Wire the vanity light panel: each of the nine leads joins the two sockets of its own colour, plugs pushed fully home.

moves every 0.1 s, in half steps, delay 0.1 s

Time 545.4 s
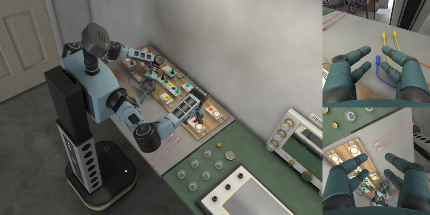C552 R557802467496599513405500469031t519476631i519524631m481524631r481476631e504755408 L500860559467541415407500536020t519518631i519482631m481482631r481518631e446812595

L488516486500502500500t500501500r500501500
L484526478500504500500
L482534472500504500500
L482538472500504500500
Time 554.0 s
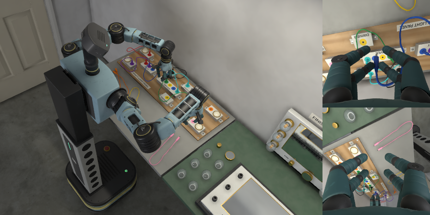C552 R557802467496599513405500469031t519476631i519524631m481524631r481476631e504756408 L528831566499600499451500587022t519519631i519481631m481489629r481512630e455776592

L556500535516528468500
L550520531514526466500
L540546528512524466500
L526574520510522466500e480530530
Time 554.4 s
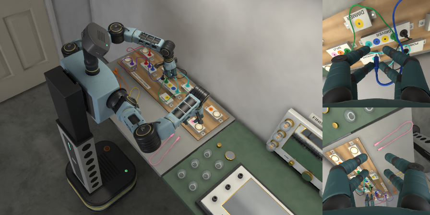C552 R557802467496599513405500469031t519476631i519524631m481524631r481476631e504756408 L538833572519598507466500594022t519519631i519481631m481489629r481512630e455777592

L512594514508520468500
L502594508506516474500
L496582502504512480500
L494558500504508486500
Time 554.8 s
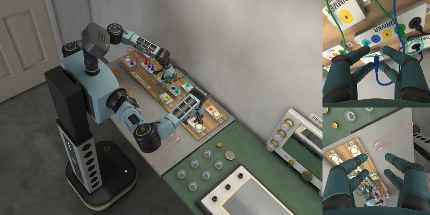C552 R557802467496599513405500469031t519476631i519524631m481524631r481476631e504756408 L541847574536593509477500597022t519519631i519481631m481489629r481512630e452783598

L494538500502504490500
L496520500
L496508500
hold
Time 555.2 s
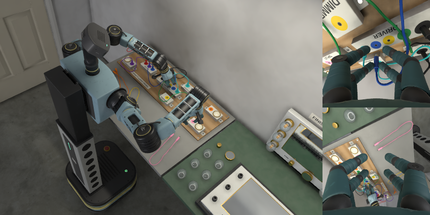C552 R557802467496599513405500469031t519476631i519524631m481524631r481476631e504756408 L541854574541591509480500598022t519519631i519481631m481489629r481512630e450787600

hold
L494508498
L490516496
L486524496
L486524496
